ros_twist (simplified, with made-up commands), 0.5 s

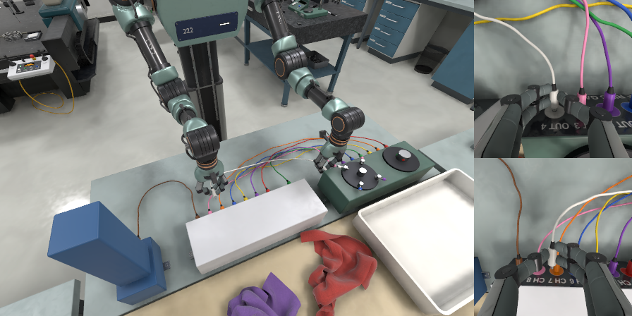R 562 -171 955, 0 0 -100, -6 100 0, 6, tips 0 -13 145, 12 10 146, -12 10 146. L 614 261 909, -1 0 -100, 11 99 0, 6, tips 0 14 144, 12 -9 146, -12 -10 146. Base. Camera 953 -231 1571, -60 23 -76, 39 92 -3

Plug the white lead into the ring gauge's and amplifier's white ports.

right_twist: {linear: {x: -0.001, y: 0.000, z: 0.001}, angular: {x: 0.00, y: 0.00, z: 0.00}}
right_gripper: {position: 0.000}
right_thumb: {thumb_x: 0.000, thumb_y: 0.000, thumb_z: 0.000}
right_index: {index_x: 0.000, index_y: 0.000, index_z: 0.000}
right_middle: {middle_x: 0.000, middle_y: 0.000, middle_z: 0.000}
left_twist: {linear: {x: 0.030, y: -0.001, z: 0.003}, angular: {x: 0.00, y: -0.01, z: 0.00}}
left_gripper: {position: 0.000}
left_thumb: {thumb_x: 0.000, thumb_y: -0.015, thumb_z: -0.009}
left_index: {index_x: 0.000, index_y: 0.012, index_z: -0.009}
left_middle: {middle_x: 0.000, middle_y: 0.011, middle_z: -0.008}
cmd_vel: {linear: {x: 0.000, y: 0.000}, angular: {z: 0.000}}
